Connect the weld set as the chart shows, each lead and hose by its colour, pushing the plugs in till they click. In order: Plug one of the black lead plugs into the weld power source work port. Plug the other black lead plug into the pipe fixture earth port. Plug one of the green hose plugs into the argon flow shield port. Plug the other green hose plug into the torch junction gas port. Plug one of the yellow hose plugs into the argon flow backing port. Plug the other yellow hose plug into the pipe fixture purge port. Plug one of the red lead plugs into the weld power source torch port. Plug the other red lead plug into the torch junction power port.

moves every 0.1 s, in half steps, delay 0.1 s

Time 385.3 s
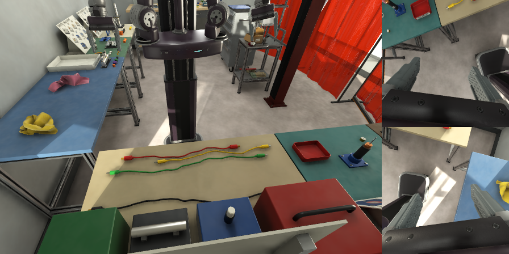C543 R407569451502596472414487451094e444468501 L588565479516590460410530531094e529468518

hold
B504499500
B514498499
R500500496 B528496497
B541494495
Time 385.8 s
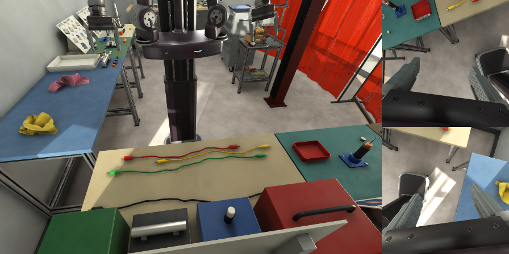C543 R407569449502596471414487451094e444468499 L588565477516590460410530531094e529468515

B551492494
B558491494
B561490494
B560490494
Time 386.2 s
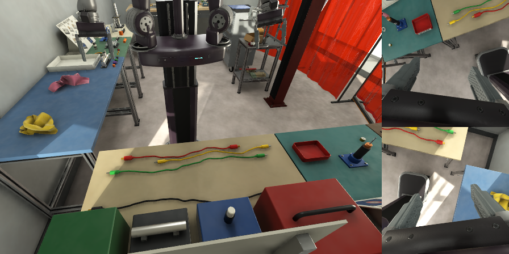C543 R406569425502596472413488452094e443468479 L587565450515590460410530533094e530468494

B555491494
B548493495
B537495496
B523497498
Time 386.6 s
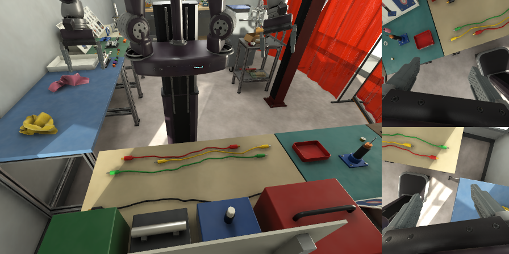C543 R404569406501596472412488454094e443468456 L586565428515590460411530534094e529468469

hold
hold
hold
hold
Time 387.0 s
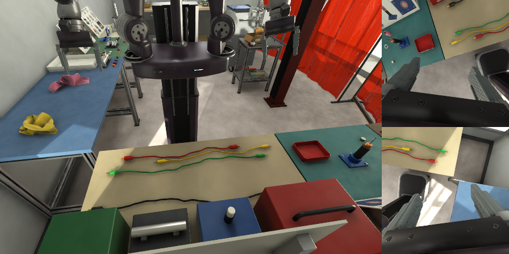C543 R404569401501596471412487454094e444468450 L586565423515590460411530534094e528468463

hold
hold
hold
hold
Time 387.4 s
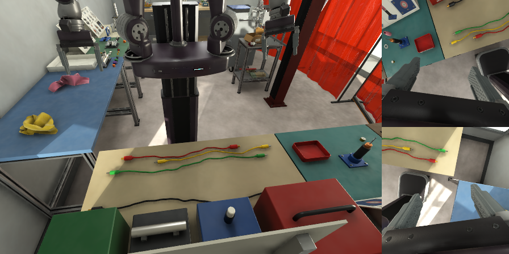C543 R404569401501596472412488454094e443468450 L586565422515590460411530534094e529468463

hold
hold
R500500500 L500500500
R500508498e500508500 L500508498e500508500
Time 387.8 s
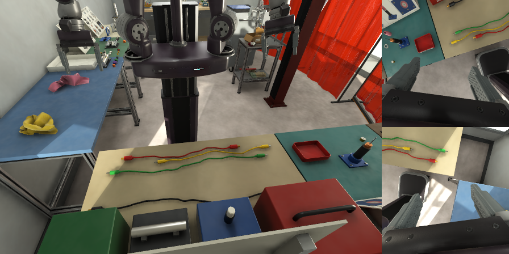C543 R404569401501596471412487454094e443468450 L586565423515590460411530534094e529468463

R500520498e500520500 L500520498e500520500
R500530498e502534502 L500532500e498534500
R500542500e500542500 L500542500e500542500
R500552500e494544496 L500550500e506544498
